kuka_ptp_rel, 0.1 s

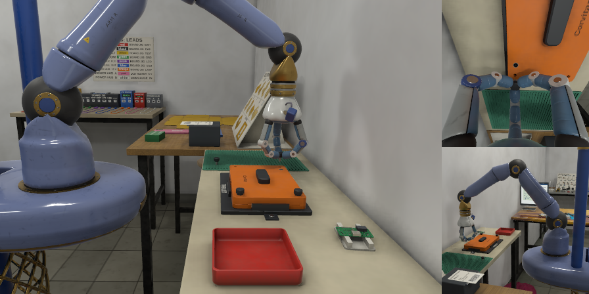R joints -14 32 -7 92 4 56 -145, 551 80 854, 1 0 -100, -87 48 -1, 11, tips 0 -13 132, 11 6 132, -13 6 132. Torso joints 427. Base. Camera 398 -673 1047, 1 98 -22, 100 -1 1

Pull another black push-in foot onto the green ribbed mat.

PTP_REL {A1 -1.63, A2 -2.18, A3 0.27, A4 3.10, A5 -0.37, A6 -0.95, A7 2.16}
GRIP(0.0)
